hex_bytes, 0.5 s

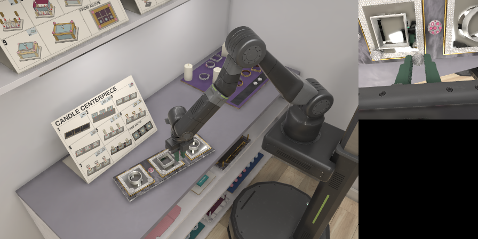R -4 1038 877, 1 100 0, 80 -1 60, 20. Base. Camera 1107, 0 68 73, 100 1 0

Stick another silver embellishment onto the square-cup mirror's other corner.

80681A857800800800E8D800800800
